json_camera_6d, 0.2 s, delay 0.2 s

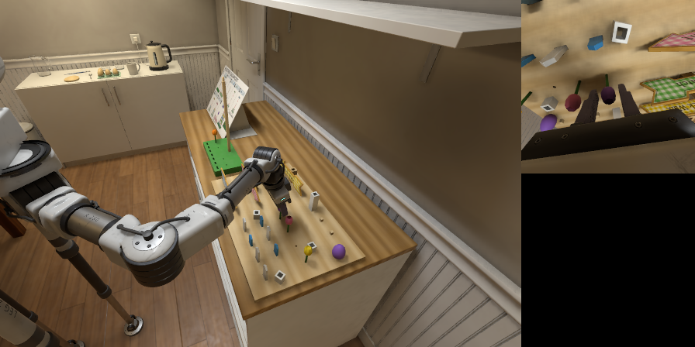R 70 115 831, 24 69 68, -37 -58 73, 37. Base. Camera 1498, 1 -78 -62
{"arm": {"position": [0.070, 0.115, 0.831], "rotation": [-0.900, 0.422, -0.115, -0.366, -0.583, 0.726], "gripper": 0.037}, "base": [0.000, 0.000, 0.000]}

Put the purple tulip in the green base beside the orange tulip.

{"arm": {"position": [0.070, 0.115, 0.832], "rotation": [-0.900, 0.421, -0.114, -0.365, -0.583, 0.726], "gripper": 0.002}, "base": [0.000, 0.000, 0.000]}
